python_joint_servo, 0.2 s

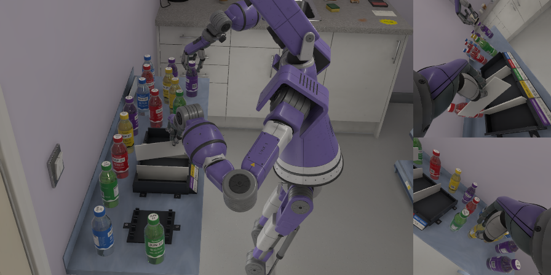R joints 137 73 -123 124 81 -55 35, 418 -240 243, 0 0 -100, 94 34 0, 17, tips 15 31 125, 24 63 126, 6 63 126, -10 40 66. L joints 37 64 -26 132 74 -63 -21, 379 166 171, 29 0 -96, -37 92 -11, 0, tips 15 -40 124, 24 -54 125, 7 -55 125, -10 -43 56. Torso joints 534. Base. Camera 0 1376 1082, 18 -80 -58, -97 -23 3
right.servo_j([2.394, 1.271, -2.153, 2.163, 1.413, -0.965, 0.606])
right.gripper.move(0.017)
right.move_thumb(0.015, 0.031, 0.125)
right.move_index(0.024, 0.063, 0.126)
right.move_middle(0.006, 0.063, 0.126)
right.move_ring(-0.010, 0.040, 0.066)
left.servo_j([0.645, 1.108, -0.460, 2.297, 1.298, -1.096, -0.366])
left.gripper.move(0.000)
left.move_thumb(0.015, -0.040, 0.124)
left.move_index(0.024, -0.054, 0.125)
left.move_middle(0.007, -0.055, 0.125)
left.move_ring(-0.010, -0.043, 0.056)
torso.move(0.534)
base.move(0.000, 0.000, 0.000)

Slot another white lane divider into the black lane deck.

right.servo_j([2.396, 1.272, -2.152, 2.166, 1.413, -0.965, 0.607])
right.move_ring(-0.010, 0.041, 0.065)
left.servo_j([0.737, 0.948, -0.593, 2.223, 1.260, -1.181, -0.472])
left.move_thumb(0.017, -0.052, 0.120)
left.move_index(0.022, -0.048, 0.122)
left.move_middle(0.006, -0.050, 0.122)
